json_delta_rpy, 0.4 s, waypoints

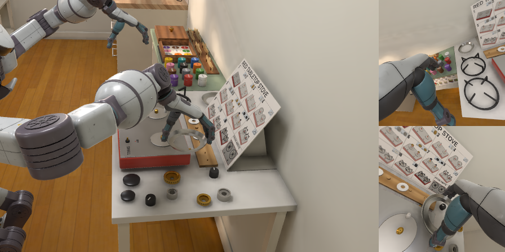R 815 -165 125, 2 -7 -100, 100 -9 3, 119, tips 21 -19 149, 31 134 151, 6 134 153. L 643 415 244, 1 0 -100, -94 -34 -1, 119, tips 22 29 142, 30 -145 144, 6 -145 145. Base. Camera 576 -1195 843, 19 82 -53, 98 -18 8

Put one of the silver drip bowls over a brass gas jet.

{"right": {"position": {"x": -59.5, "y": 68.7, "z": 7.0}, "rotation": {"roll": 0.4, "pitch": 0.3, "yaw": 0.0}, "grip": 0.99, "thumb": {"thumb_x": -0.8, "thumb_y": 12.3, "thumb_z": 3.3}, "index": {"index_x": -1.0, "index_y": -9.4, "index_z": 2.7}, "middle": {"middle_x": -0.4, "middle_y": -5.9, "middle_z": 0.7}}, "left": {"position": {"x": 0.2, "y": 0.1, "z": 0.2}, "thumb": {"thumb_x": 0.0, "thumb_y": 1.0, "thumb_z": -0.1}, "index": {"index_x": 0.0, "index_y": -0.1, "index_z": -0.6}, "middle": {"middle_x": 0.0, "middle_y": -0.4, "middle_z": -0.2}}, "base": {"forward": 0.1, "left": 0.1, "turn_left": 0.0}}
